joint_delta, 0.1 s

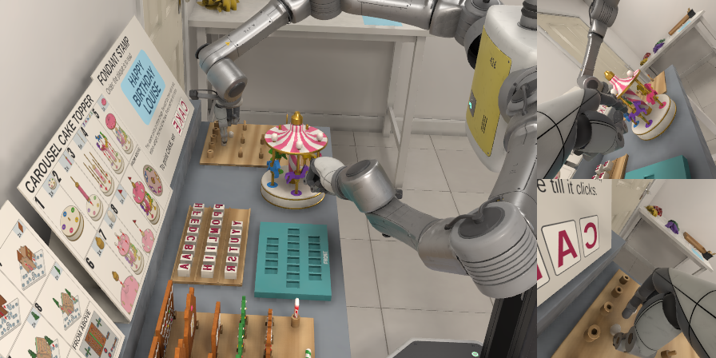R joints 90 40 -110 62 -97 84 -52, 709 -290 941, -1 0 -100, 5 -100 0, 13, tips 15 30 134, 17 71 136, 7 47 80, -11 44 71. L joints 47 77 -82 136 -2 -13 55, 472 117 1009, 30 -34 -89, -28 86 -42, 0, tips 27 -85 102, 31 -119 131, 5 -44 70, -10 -41 63. Torso joints 787. Base. Camera 559 1314 1768, 1 -86 -51, -100 -3 3

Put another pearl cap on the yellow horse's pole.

R487491498492492488506499t500500500i500500500m500500500r500500500 L500500500499500501500500t500500500i500500500m500500499r500500500 B500500500
